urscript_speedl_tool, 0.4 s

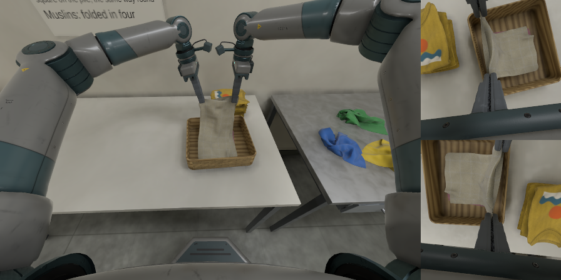R 107 366 560, -4 100 -3, 1 3 100, 2. L -39 369 561, 25 97 -4, -2 -4 -100, 2. Base. Head 0 49. Camera 576, 0 75 66, 100 0 0

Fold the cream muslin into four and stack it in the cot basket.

speedl(in_tool([-0.008, 0.000, -0.001, 0.00, -0.01, 0.00]), a=5) # right
rq_move(246) # right
speedl(in_tool([0.000, 0.000, 0.000, 0.00, 0.00, 0.00]), a=5) # left
rq_move(255) # left
set_base([0.000, 0.000, 0.000])
set_head([0.00, 0.00])
